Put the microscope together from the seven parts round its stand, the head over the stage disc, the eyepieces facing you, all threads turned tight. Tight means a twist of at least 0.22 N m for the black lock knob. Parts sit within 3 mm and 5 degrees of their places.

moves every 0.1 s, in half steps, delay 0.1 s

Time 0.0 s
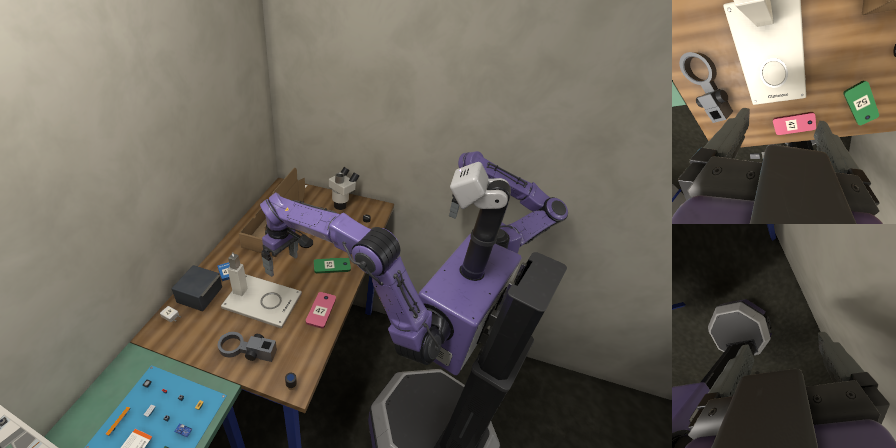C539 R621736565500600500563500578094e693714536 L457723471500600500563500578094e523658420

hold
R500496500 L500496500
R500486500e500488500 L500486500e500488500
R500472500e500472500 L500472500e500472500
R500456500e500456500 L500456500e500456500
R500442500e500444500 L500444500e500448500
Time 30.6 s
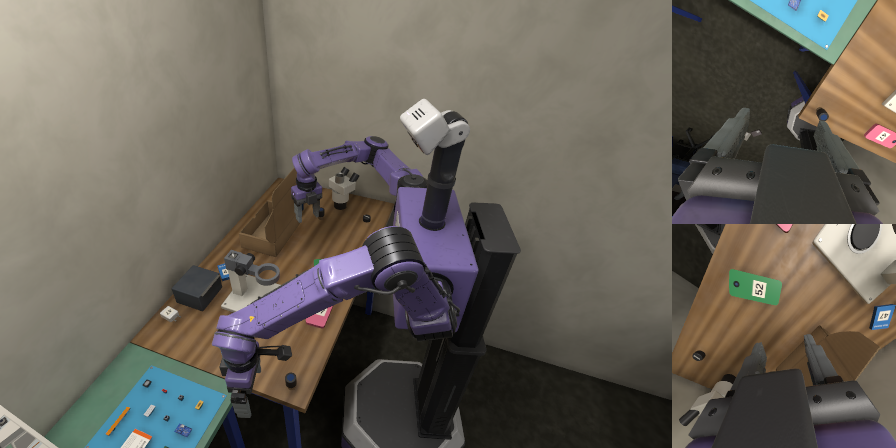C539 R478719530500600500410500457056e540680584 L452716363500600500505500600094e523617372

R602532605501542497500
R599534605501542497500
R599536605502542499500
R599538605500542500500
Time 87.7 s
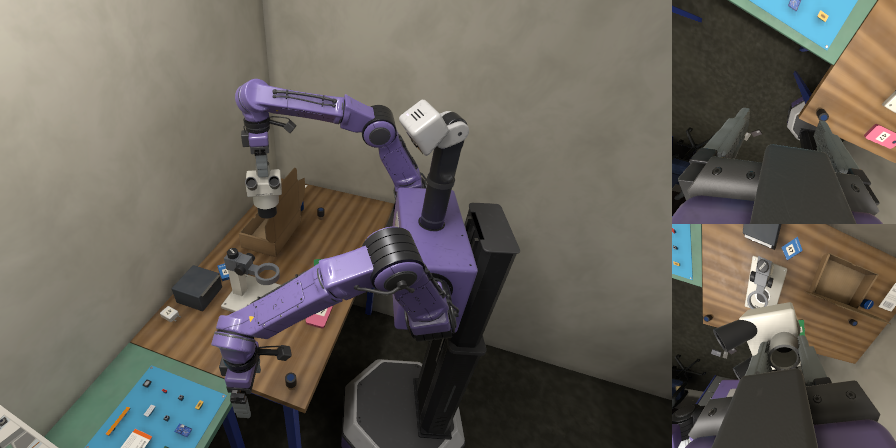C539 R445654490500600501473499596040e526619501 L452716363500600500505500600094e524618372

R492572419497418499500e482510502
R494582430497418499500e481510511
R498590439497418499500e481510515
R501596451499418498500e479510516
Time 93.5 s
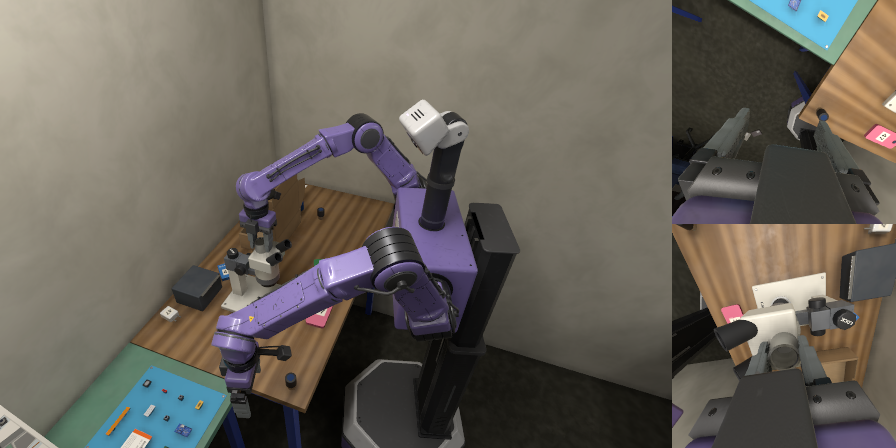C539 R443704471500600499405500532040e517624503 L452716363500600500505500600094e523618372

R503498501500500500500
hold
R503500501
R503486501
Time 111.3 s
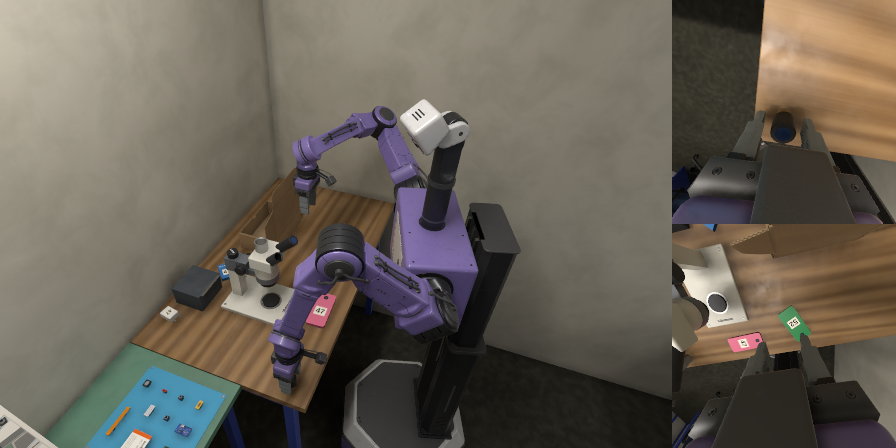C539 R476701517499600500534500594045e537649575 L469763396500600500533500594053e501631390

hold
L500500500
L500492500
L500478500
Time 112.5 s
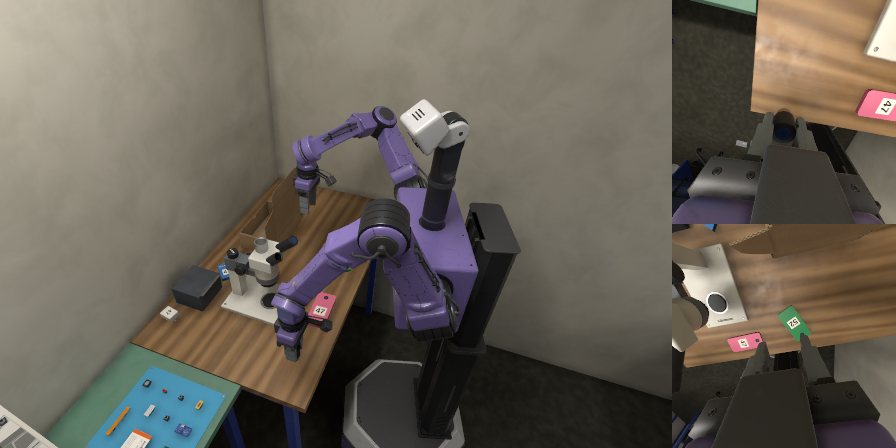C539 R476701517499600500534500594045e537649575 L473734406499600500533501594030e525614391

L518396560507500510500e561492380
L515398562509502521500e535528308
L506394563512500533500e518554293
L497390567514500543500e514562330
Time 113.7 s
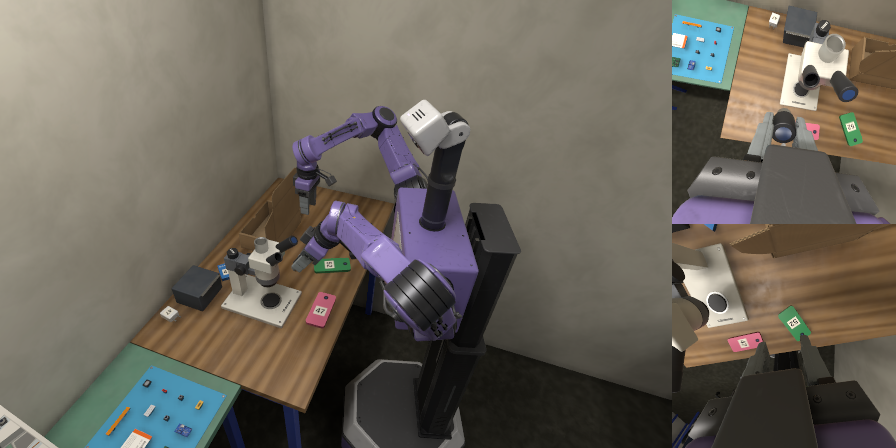C539 R476701517499600500534500594045e537649575 L473688445444581519533501594030e530621358

L450518569514502532500e430512542
L459526539511502519500e440518526
L472526519e454520514
L483518507e470514506
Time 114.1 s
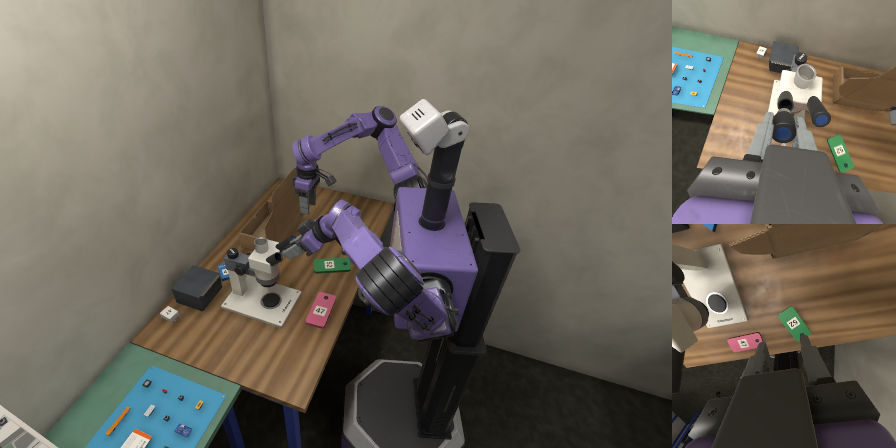C539 R476701517499600500534500594045e537649575 L466691454434571524534500594030e520623364

L491512504e483508504
Le492504503
hold
hold
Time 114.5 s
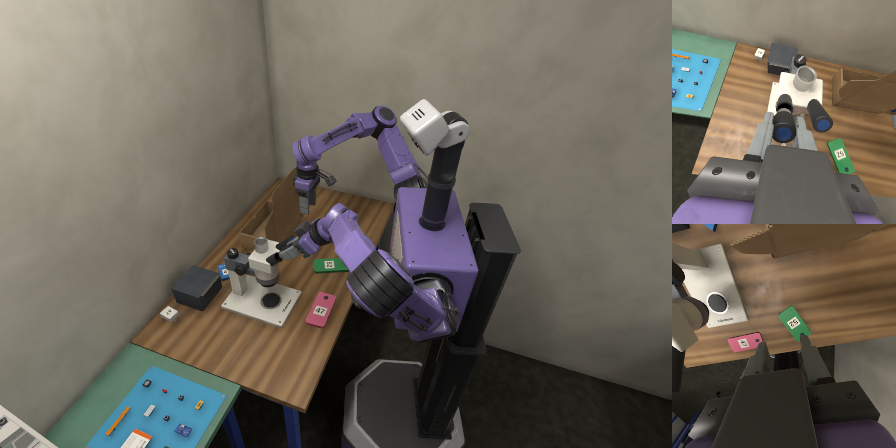C539 R476701517499600500534500594045e537649575 L465692455433570524534500594030e518624364

hold
hold
L497504499
L494508502
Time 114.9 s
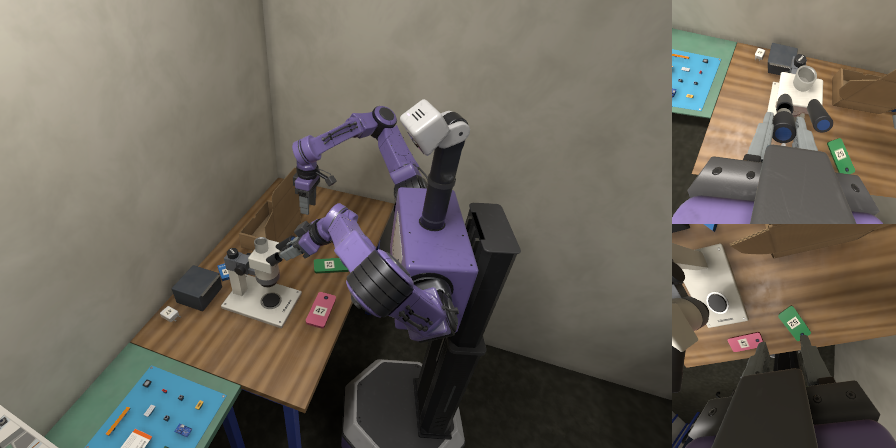C539 R476701517499600500534500594045e537649575 L465692454433571524534500594030e518624364

L492510503498498501500
L492512506
L492512506
L492512506
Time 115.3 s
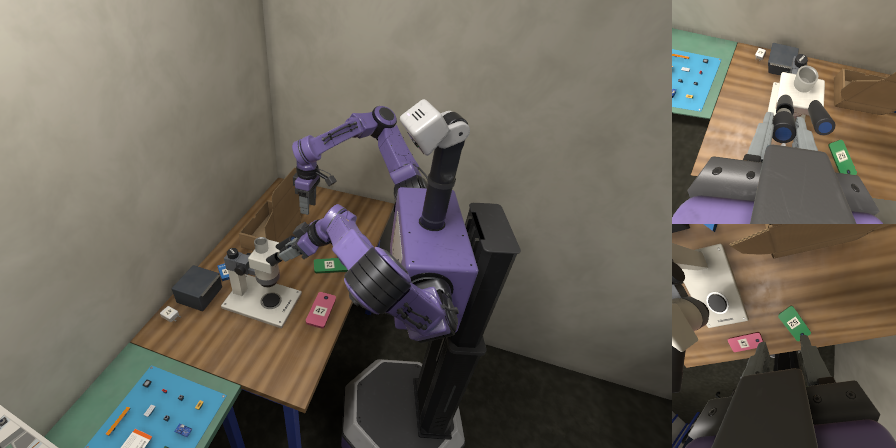C539 R476701517499600500534500594045e537649575 L463694455433570523533501594030e516624366

L492510503
L492510503
L491510504
L491510504
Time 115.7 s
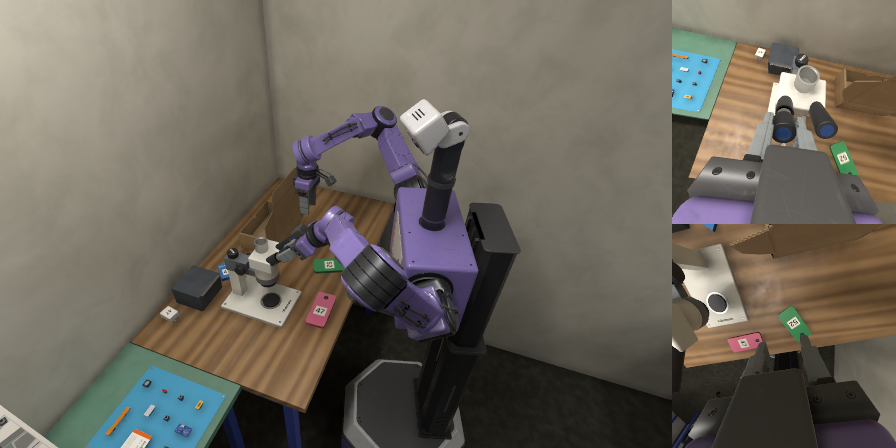C539 R476701517499600500534500594045e537649575 L462696456433570523533501594030e515624368

L491512504
L491512504
L491512504
L491510504
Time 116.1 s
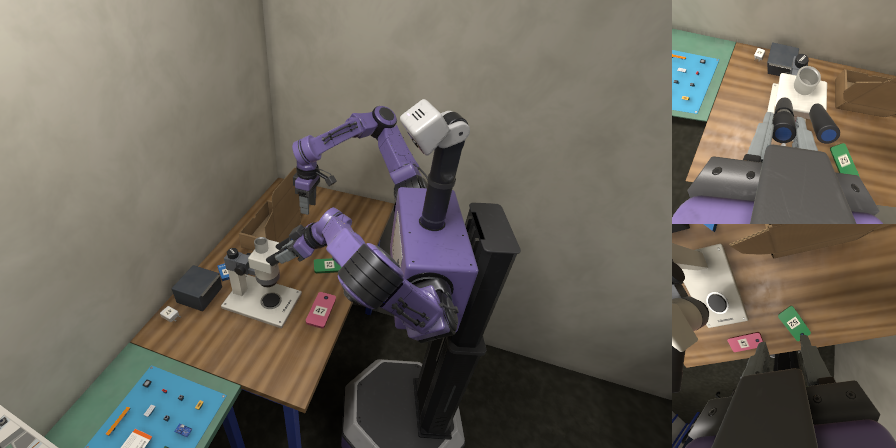C539 R476701517499600500534500594045e537649575 L460698456433570523533501594030e514624369

L491510504
L491510504
L489512502
L492510503
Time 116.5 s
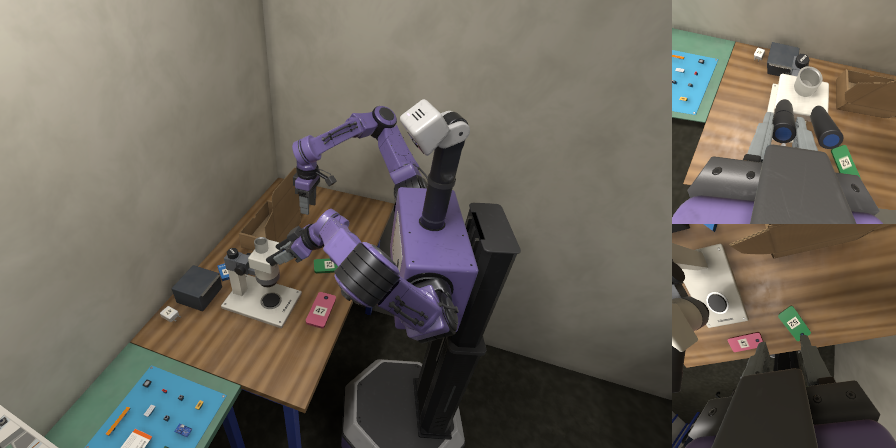C539 R476701517499600500534500594045e537649575 L459700457433570523533501594030e512625370

hold
hold
hold
L498502501500500500500
R498500501
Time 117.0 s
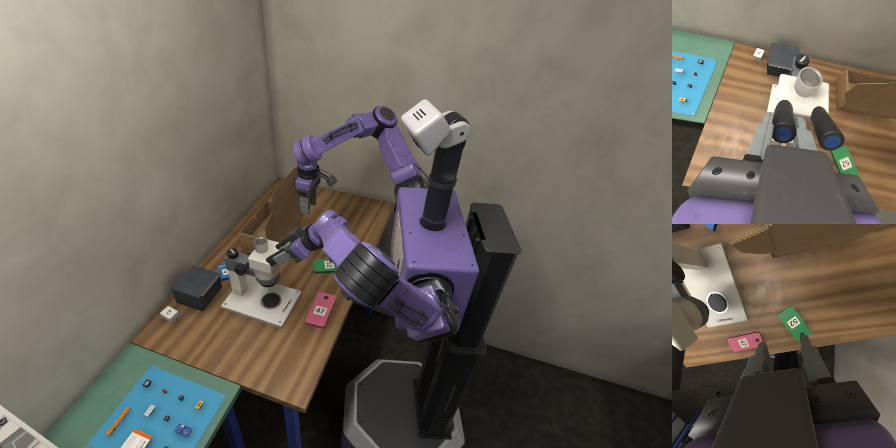C539 R476701517499600500534500594045e537649575 L459700457433570523533500594030e512625370

hold
hold
L500500500
hold
hold
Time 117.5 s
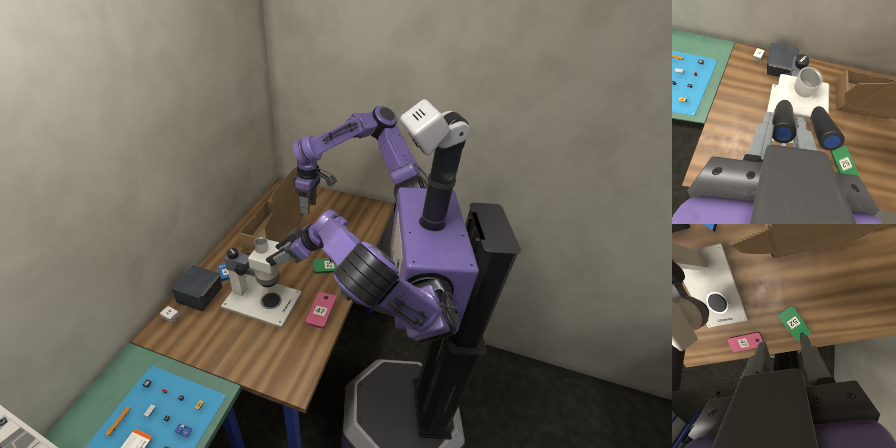C539 R476701517499600500534500594045e537649575 L459700457432570523533500594030e512625370

hold
L500500500500500500515
hold
hold
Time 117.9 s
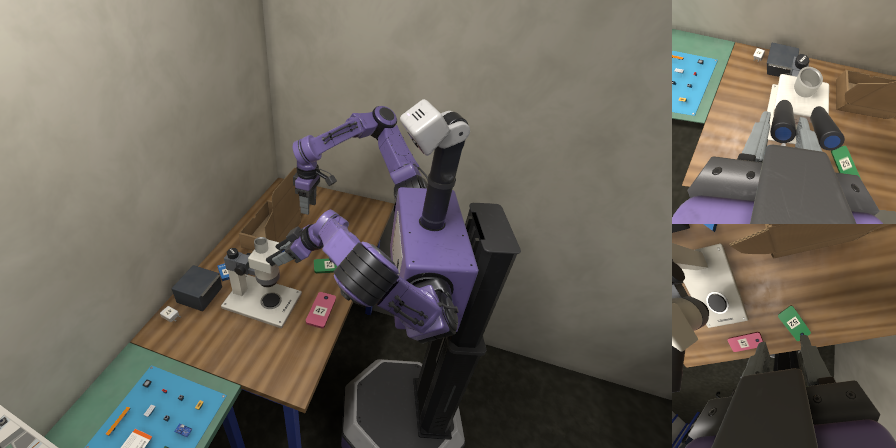C539 R476701517499600500534500594045e537649575 L459700457433570523533500594045e512625370

hold
L500500500
R501498512 L506494498
R502494532 L514486496
R506490566500490500500 L529472490498500497500
R508486603500474500521 L547460483496500491500
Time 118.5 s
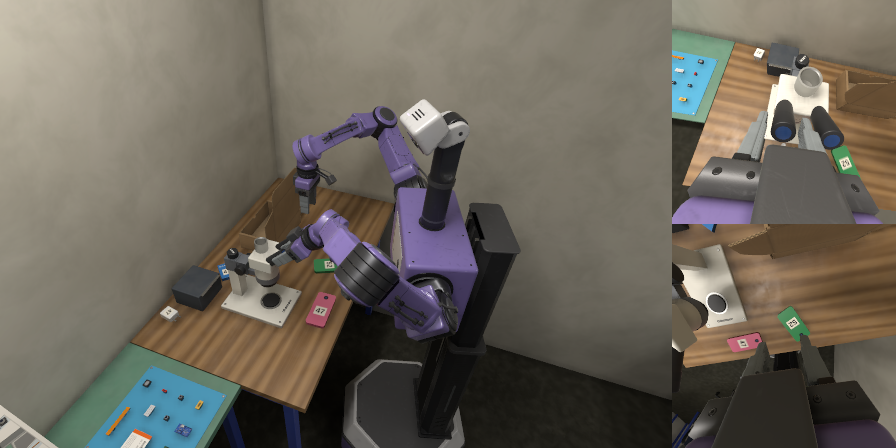C539 R476700520499600500534500594045e539651577 L459699457433570523533500594045e514624369

R509486629500456500500 L569460471492500477500e540492456
R506488643500442500500 L591476453486500461500e537502447
R504492646501434502500 L606498439481500446500e527512443
R498496648502432503500 L611520428479500437500e518520447
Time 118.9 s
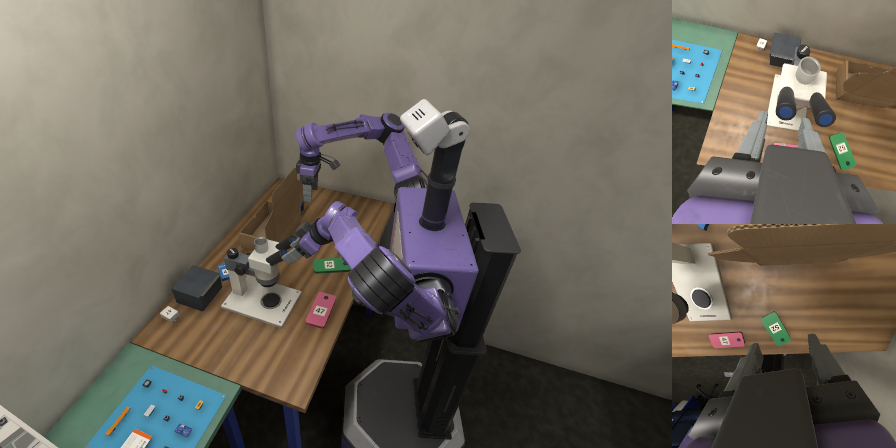C539 R477698539499600499511501599066e549663584 L471693452442579520533501594045e520624362

R496500649502432506500 L613534424479500432500e509524453
R492506650501432509500 L614538422478500431500e504524456
R489514649499432513500 L605534427478500438500e503522464
R485522647497432514500 L590526437481500446500e503518472
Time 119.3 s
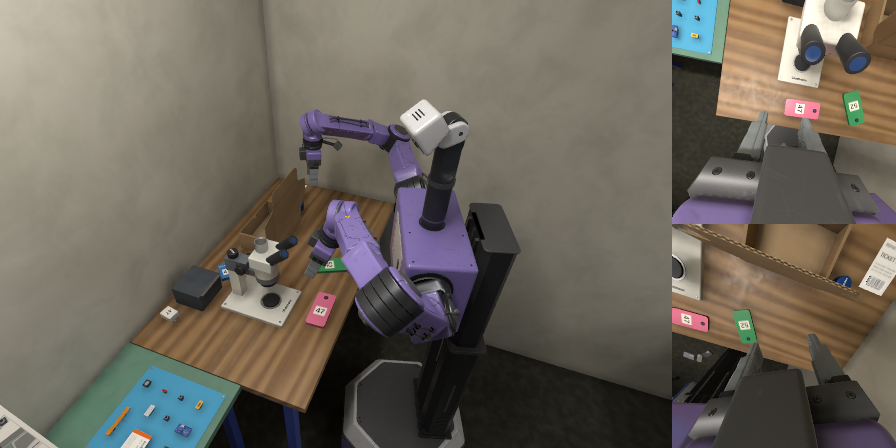C539 R476698563495600497474501596066e555674586 L488698439473596509533500594045e522628354

R482532642494432513500 L569518452485500460500e501514480
R478540640494432513500 L549510465489500469500
R471552633492432513500 L532506476494498480500
R465564627492432513500 L519504485496498486500
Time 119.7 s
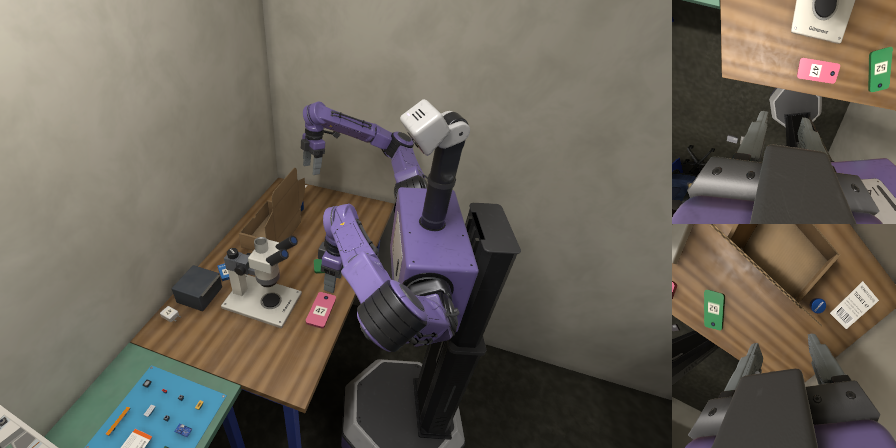C539 R474703585490599490440502580066e557678587 L499701432495600502533500594045e522629351

R460580613491432511500 L511502491
R455594598491432511500 L504502495498500497500
R450608577491432511500
R448620556489432509500
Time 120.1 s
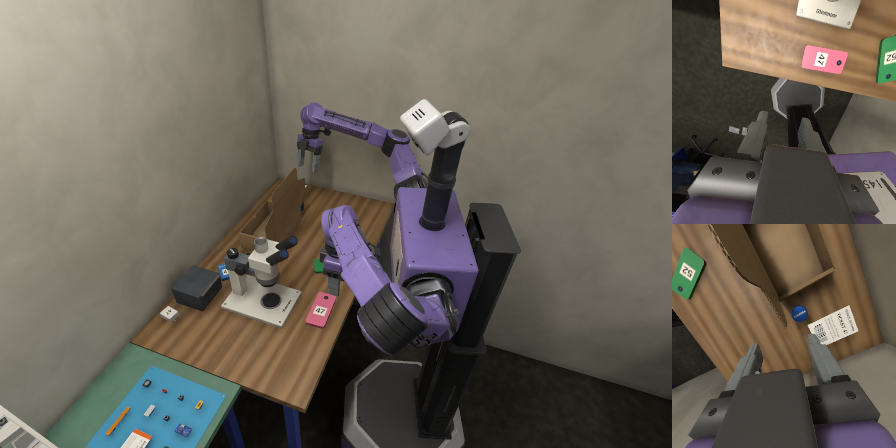C539 R468716603491597480415503552066e550672586 L501701430499600500533500594045e522630351

R451630531488432508500 L500500500
R455636508487432506500
R464628490487440506500
R477610479489450505500
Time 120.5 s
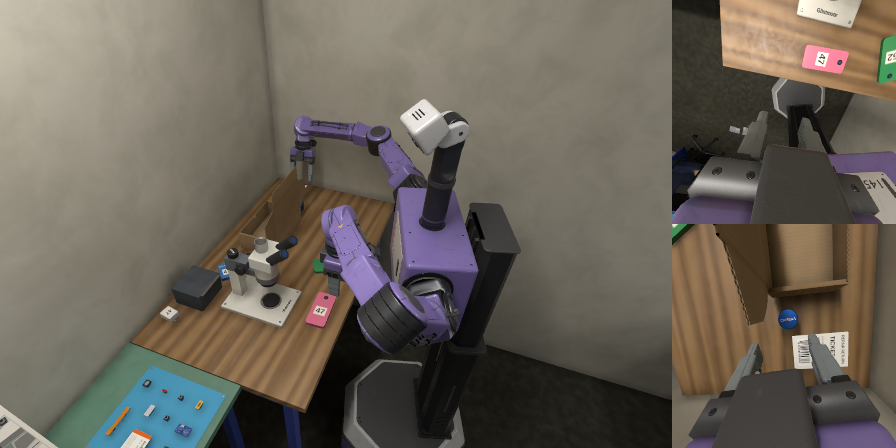C539 R461736608497595470401502517066e531673580 L501701430499600500533500594045e522630351

R488582479493466504500
R495556482
R499534488
R498518494
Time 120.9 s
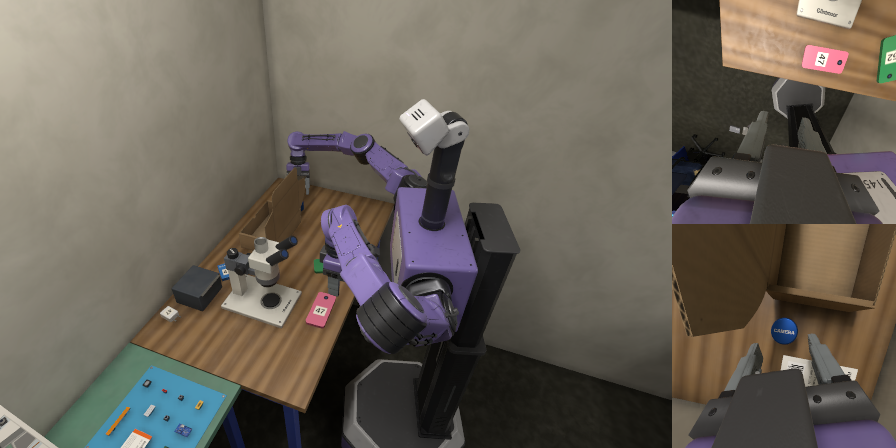C539 R458749605501594466400501498066e525677578 L501701430499600500533500594045e522630351

R501510497
R499504498
hold
hold
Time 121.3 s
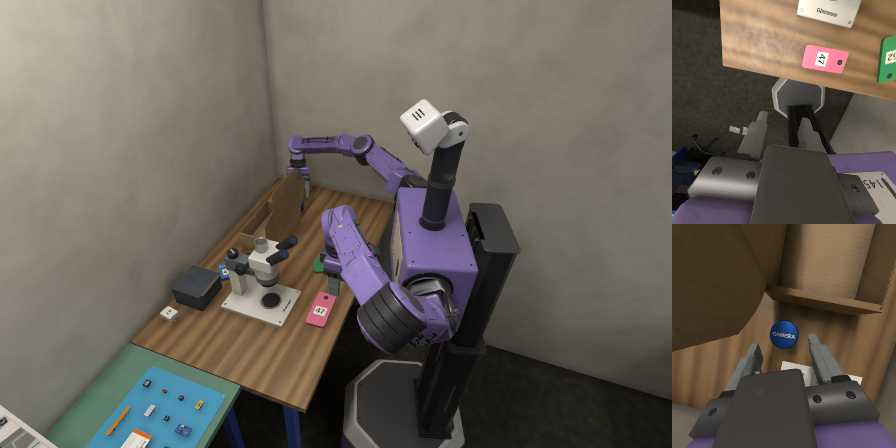C539 R458751604501594466400501498066e525678578 L501701430499600500533500594045e522630351

R498512494
R499526488
R499544481
R500552478e505518504
R499550481499500503500
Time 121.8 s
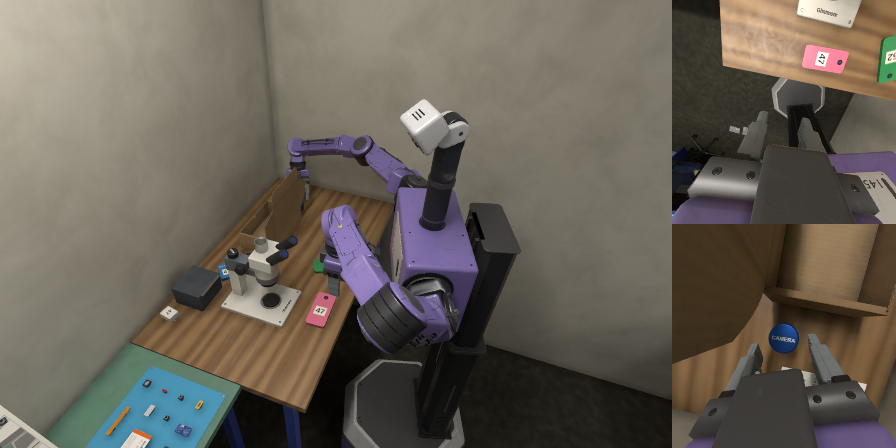C539 R458755602501594466400501498066e525679578 L501701430499600500533500594045e522630351

R500540486
R501528490
R500518493500500500500
hold
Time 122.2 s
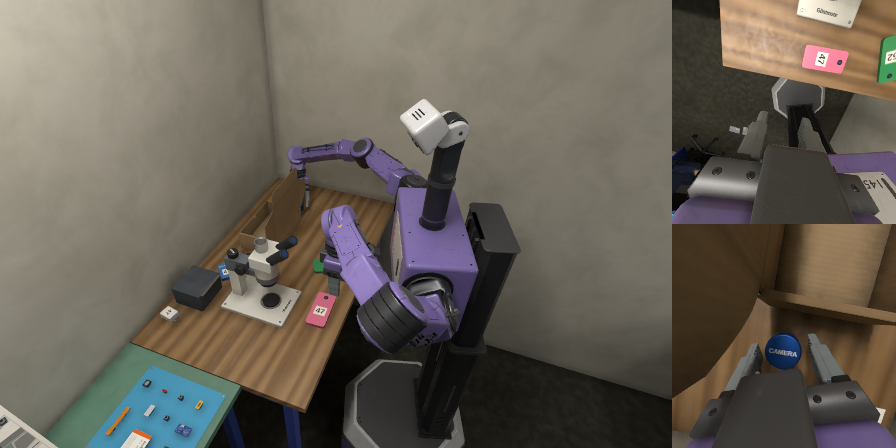C539 R458762600500594466400499498066e526681578 L501701430499600500533500594045e522629351

hold
hold
hold
R500500500500500500468
hold
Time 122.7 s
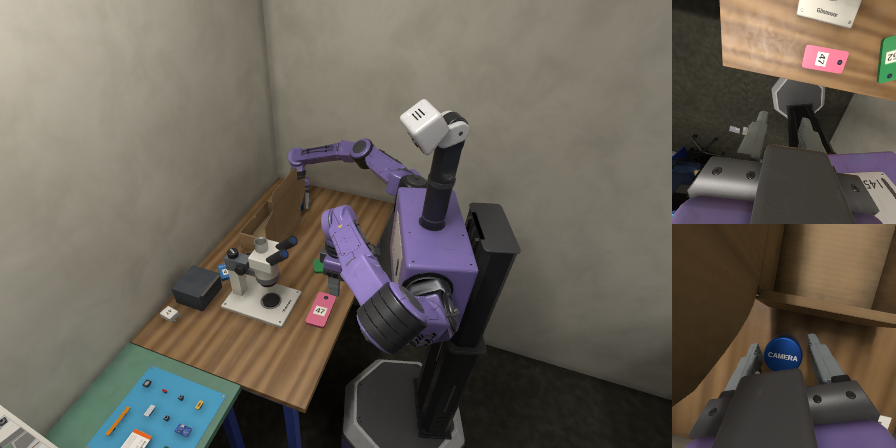C539 R458763599501594466400500498066e525682578 L501701430499600500533500594045e522629351

hold
hold
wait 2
R497492499
R491478497
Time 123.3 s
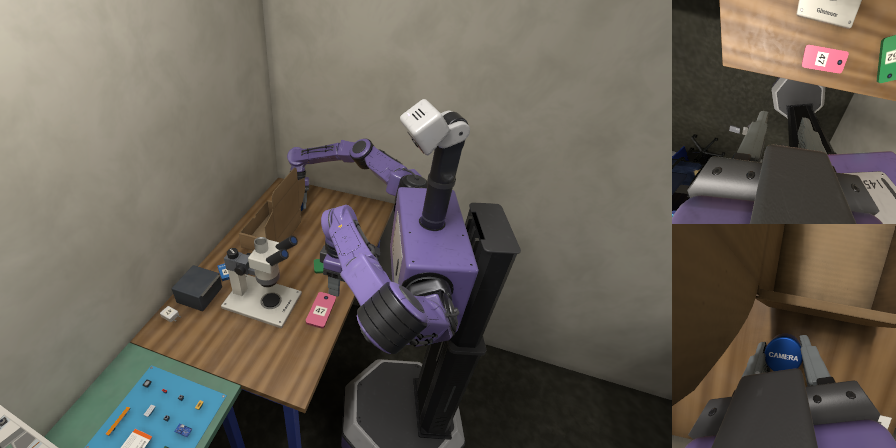C539 R458763599501594465400500498045e525682578 L501701430499600500533500594045e522629351

R479458494
R470438491
R464424490
R461418488
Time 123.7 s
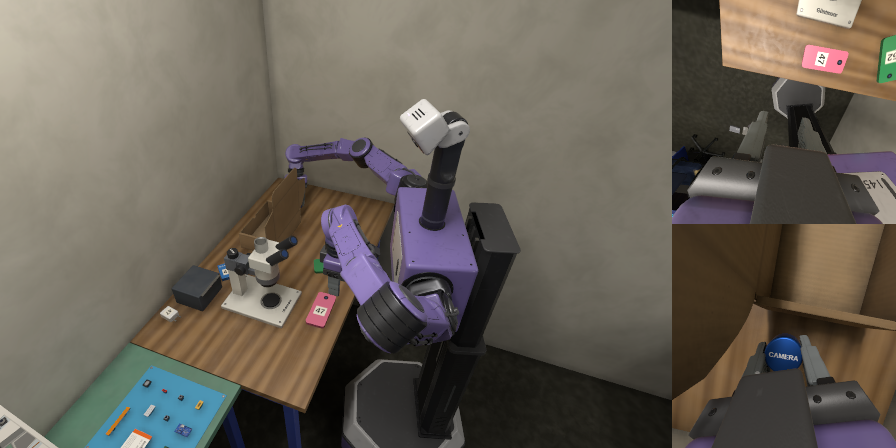C539 R455756599501594466400500498045e523679577 L501701430499600500533500594045e522629351

R459414486
R457414483
R454408468
R451402448
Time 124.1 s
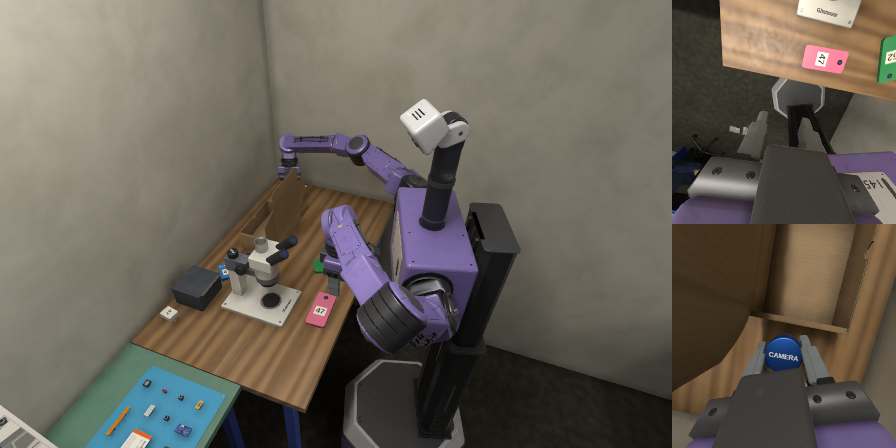C539 R448743597500594466400500498045e519675573 L501701430499600500533500594045e522629351

R449396428
R451394412
R455396400
R462400393e497452485
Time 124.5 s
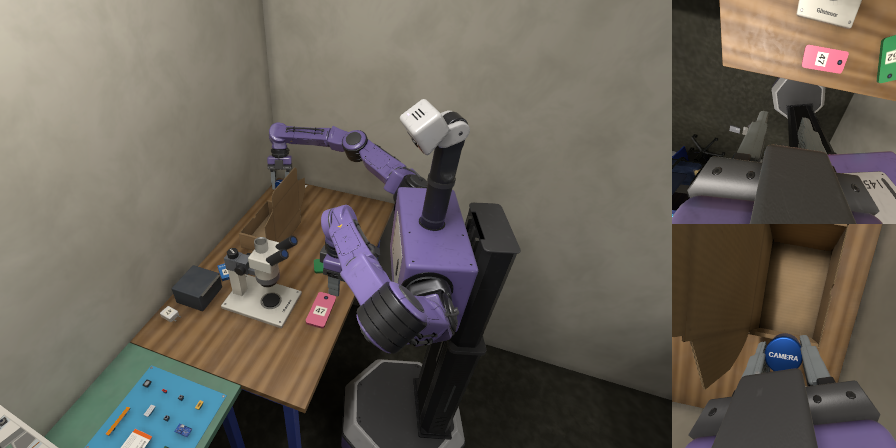C539 R440726586501594466400500498045e516667570 L501701430499600500533500594045e522629351

R465402386
R472406382
R477410379
R480414376500502500500
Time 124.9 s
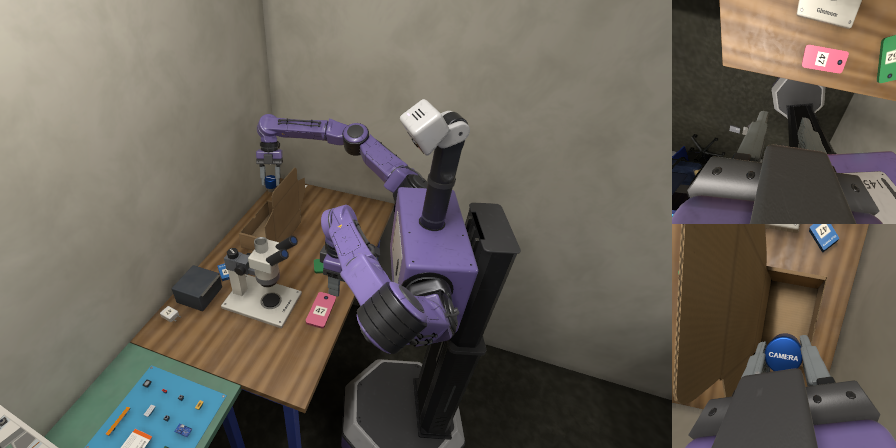C539 R434711568501594466400500498045e516659567 L501701430499600500533500594045e522630351

R485416373
R488418371
R493422367e493458468
R498426367
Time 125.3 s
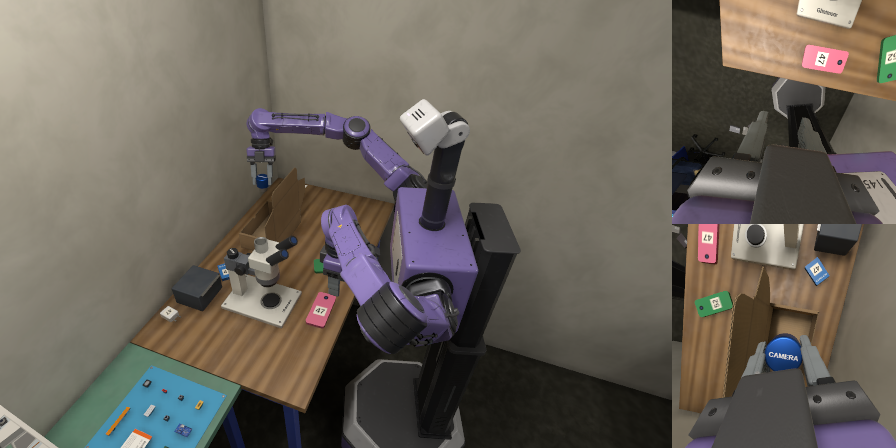C539 R431698547500594466400500499045e515651562 L501701430499600500533500594045e522630351

R503430364
R507432363
R512438360
R517440359
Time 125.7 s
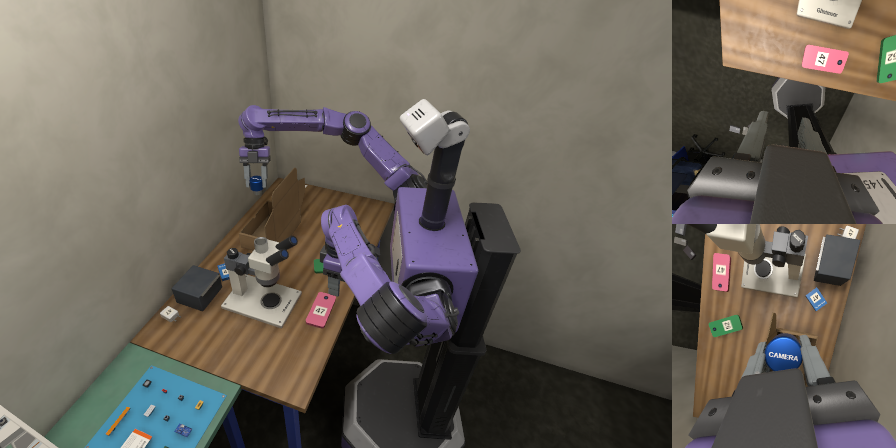C539 R431687526500594466400500499045e514644556 L501701430499600500533500594045e522629351

R521446359
R525452358e493466454
R530460357
R533468355
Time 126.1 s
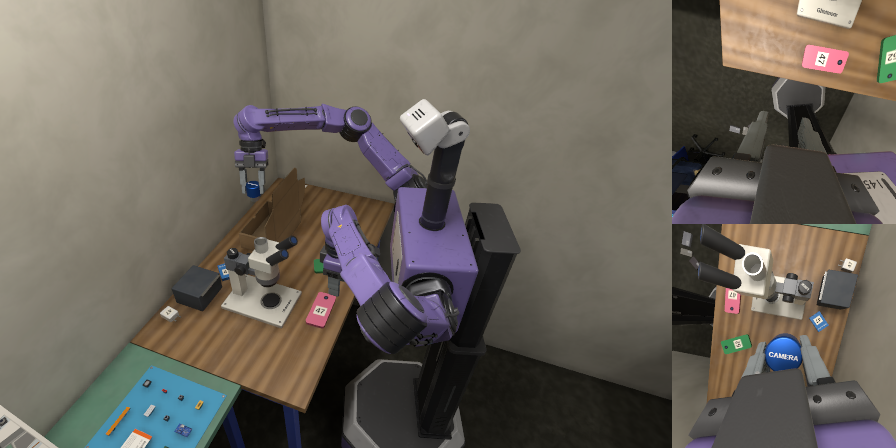C539 R434678503500594466400500499045e512638548 L501701430499600500533500594045e522629351

R539482356
R544498357498502501500
R544520375
R536540406
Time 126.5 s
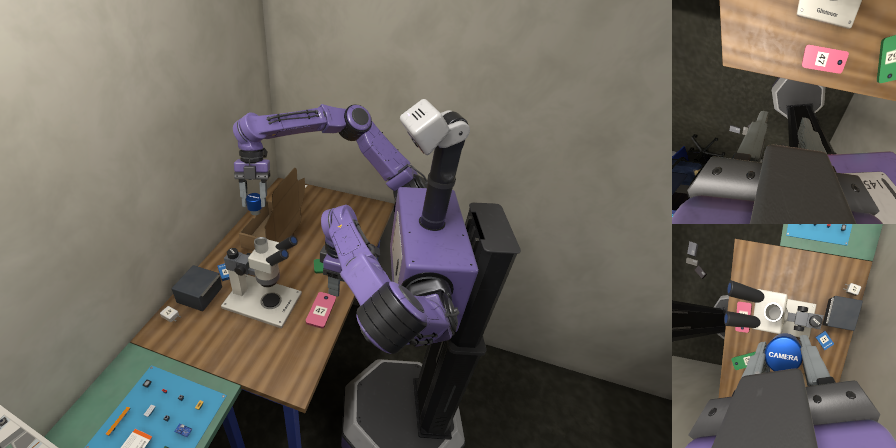C539 R440676480500594466400500499045e512633540 L501701430499600500533500594045e522629351

R523548444
R511544473
R504532492
R502520499
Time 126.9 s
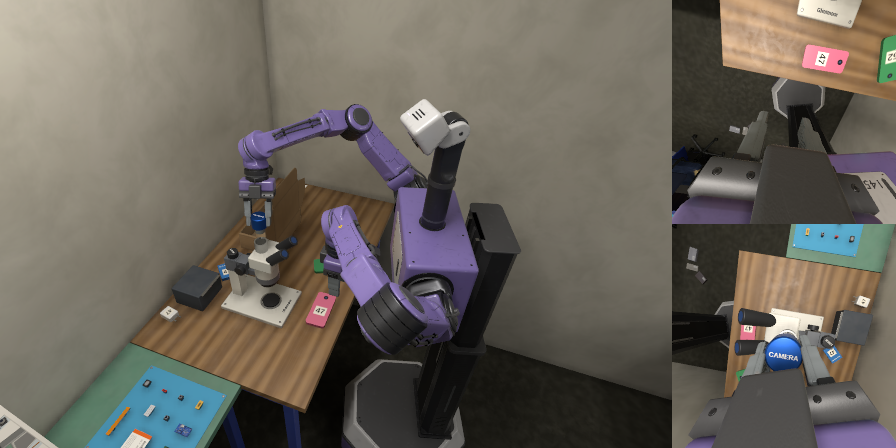C539 R444682470499594466400499500045e512633539 L501701430499600500533500594045e522629351

R501510502
hold
R500502500
hold
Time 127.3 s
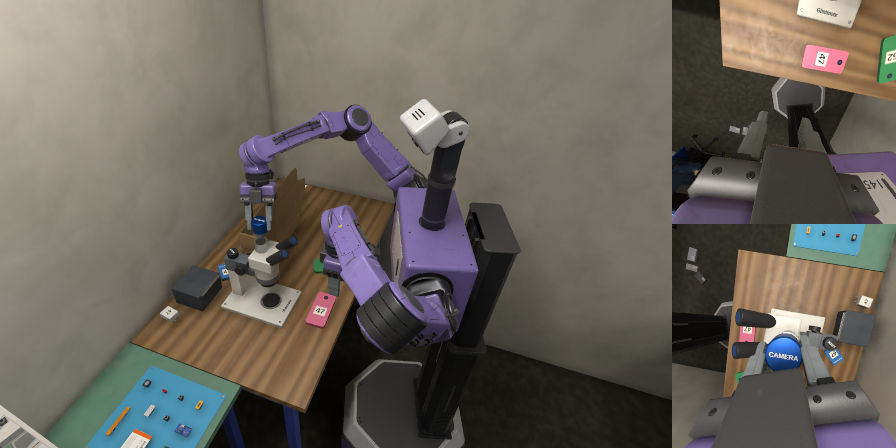C539 R444684470499594465400499500045e511633539 L501701430499600500533500594045e522629351

R500500500
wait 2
R500504500
R500508500
R498512501499500498500
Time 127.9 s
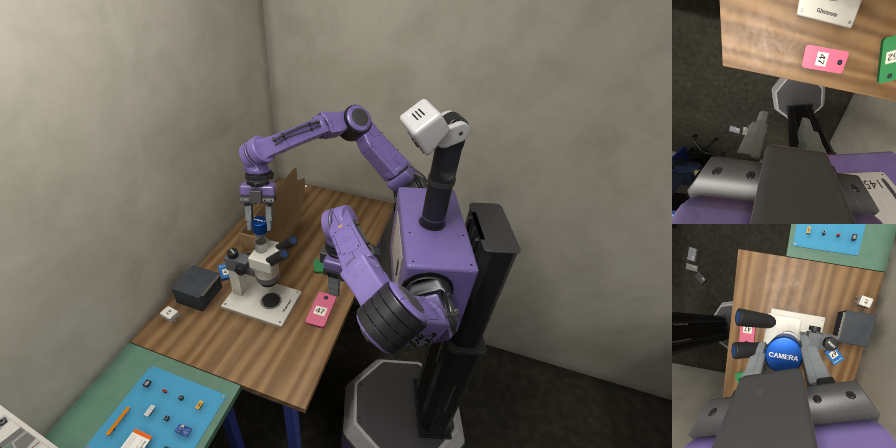C539 R444685470499594466400499500045e511634539 L501701430499600500533500594045e522629351

R497514499e492512503
R496514501e491512504
R497514499
R497514499
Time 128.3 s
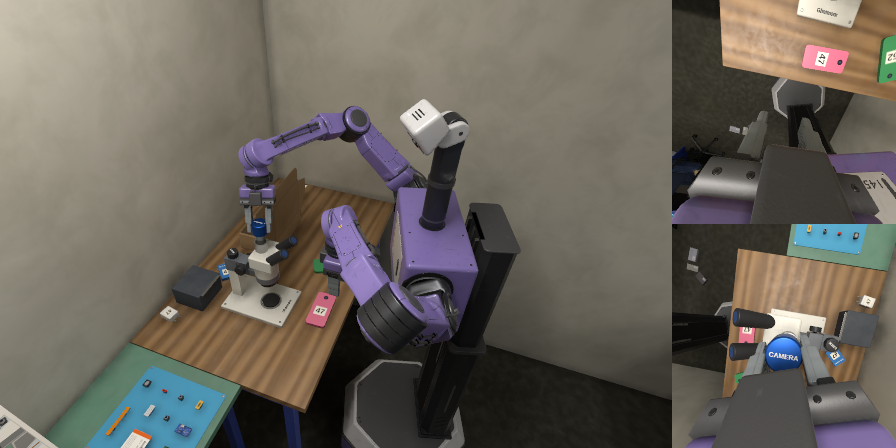C539 R443687470500594465400500500045e510635540 L501701430499600500533500594045e522629351

R500514500
R500514500
R500514500
R500514500
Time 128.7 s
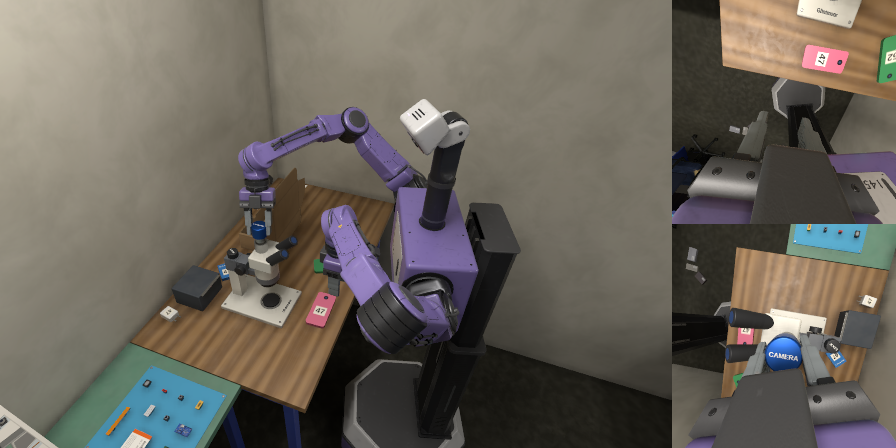C539 R443690470500594465400500500045e510636540 L501701430499600500533500594045e522629351

R500514500
R500514500
R500516500
R500516500
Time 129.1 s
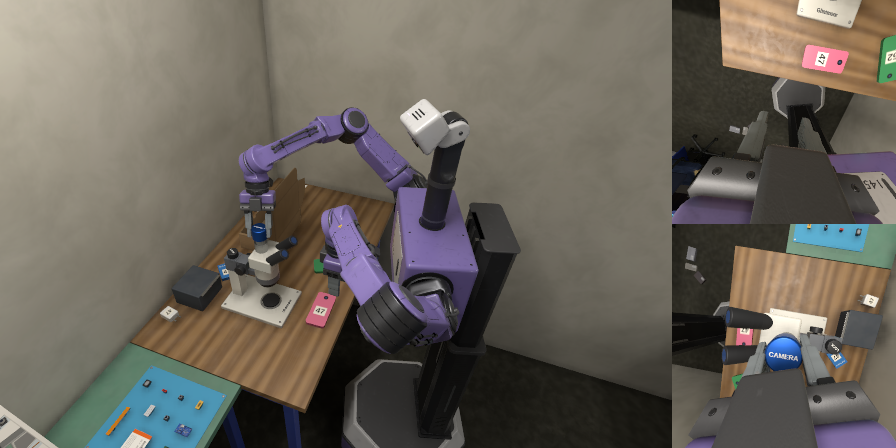C539 R443692470500594465400500500045e509637541 L501701430499600500533500594045e522629351

R500516500
R500514500
R500514500
R500514500
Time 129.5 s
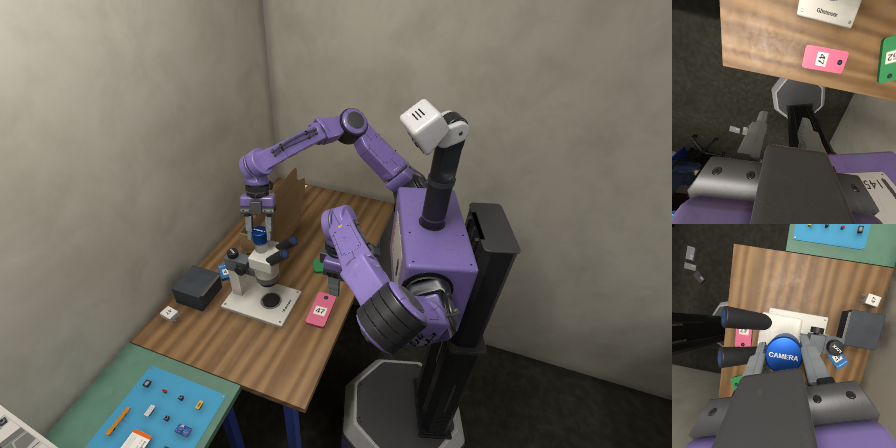C539 R443695470500594465400500500045e509637541 L501701430499600500533500594045e522629351

R502514499
hold
hold
R500500500
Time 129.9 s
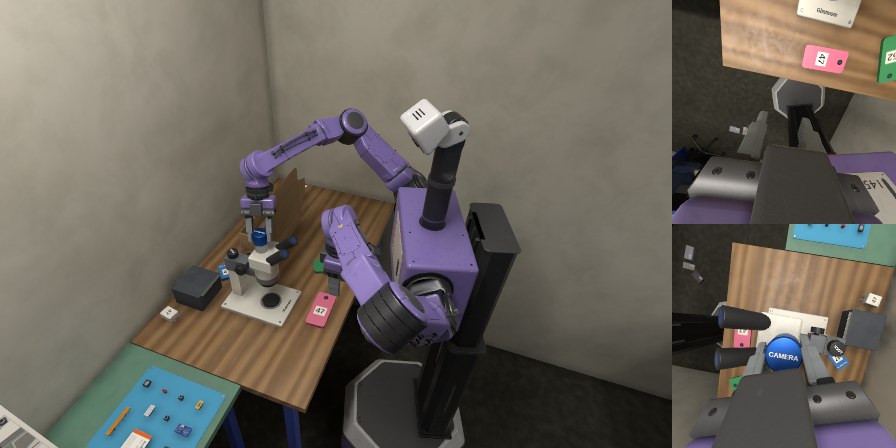C539 R443696470500594465400500500045e509637541 L501701430499600500533500594045e522629351

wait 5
R500500500500500500517
hold
hold
hold
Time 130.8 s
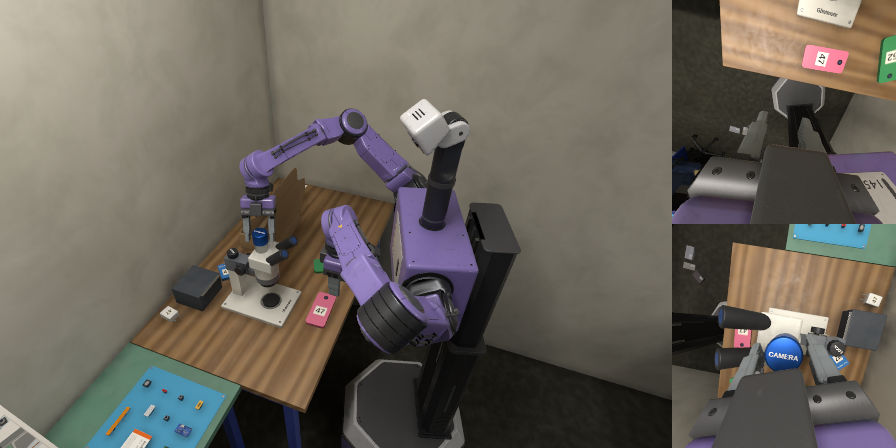C539 R443696470500594465400500500062e509637541 L501701430499600500533500594045e522629351

hold
R502486499
R502470499
R502448499
R503432501
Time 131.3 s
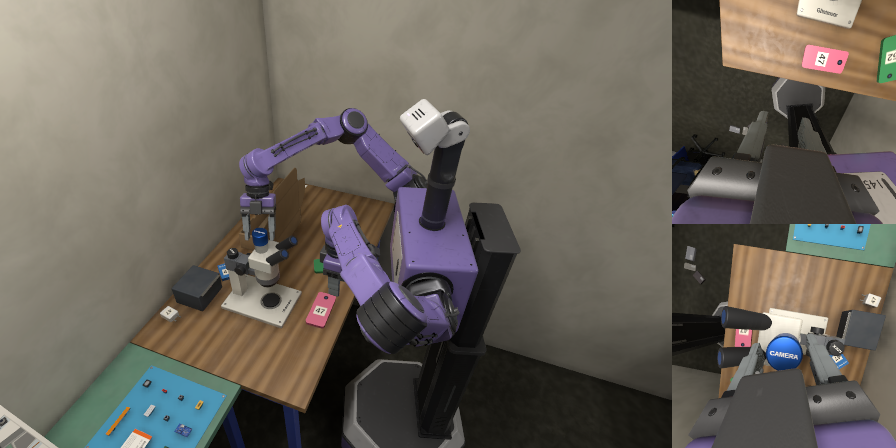C539 R443692470500594465400500500062e509636540 L501701430499600500533500594045e522629351

R512420497
R523418492
R543424486
R560432479
